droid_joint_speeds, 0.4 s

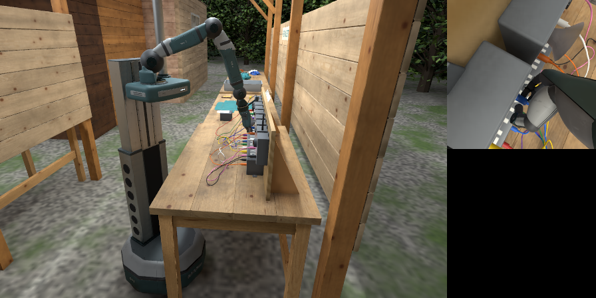R joints -46 57 104 4 117, 422 403 1006, -5 71 -70, 37 -64 -68, 9, tips 17 30 107, 17 65 108, 7 44 73. Torso joints 915. Base. Camera 1137 -913 1509, -53 75 -39, 82 58 1

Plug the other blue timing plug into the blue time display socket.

[-0.01, -0.02, 0.07, -0.05, 0.01, 0.90, 0.000, 0.000, 0.000, 0.000, 0.000, 0.000, 0.000, 0.000, 0.003, 0.000, 0.000, 0.000, 0.000]
